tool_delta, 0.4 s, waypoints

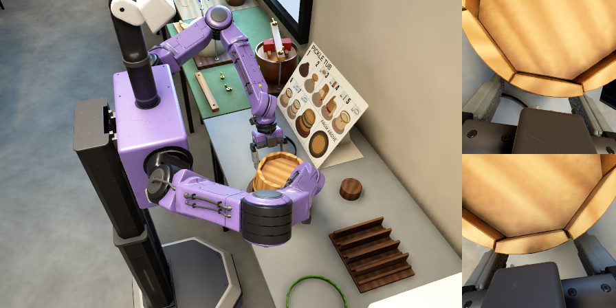R 140 991 712, -11 93 34, 96 0 30, 93. L 89 990 880, 11 93 -35, -95 0 -30, 92. Base. Camera 1084, -4 73 68, 100 5 0

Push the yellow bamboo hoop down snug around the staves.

R492500522500500500500 L491500523500500500500 B500500500
